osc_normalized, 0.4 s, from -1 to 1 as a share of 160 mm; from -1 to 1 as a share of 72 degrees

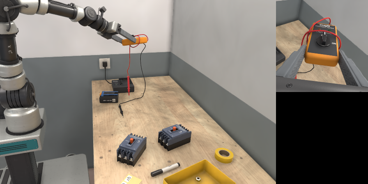R 566 204 392, 81 31 -51, 48 -84 25, 76. Camera 258 -973 617, 27 88 -40, 96 -29 0

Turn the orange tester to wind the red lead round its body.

[-0.006, 0.032, -0.022, 0.078, 0.039, -0.049, -0.03]
